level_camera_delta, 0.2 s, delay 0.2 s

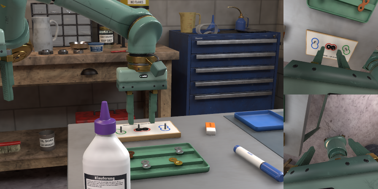R -292 156 570, 0 100 0, -68 0 -74, 110. L -2 256 769, -1 100 0, -98 -1 -20, 40. Camera 297, 0 25 97, 100 1 0

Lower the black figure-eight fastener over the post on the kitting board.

R500500500 L500443500500500500536
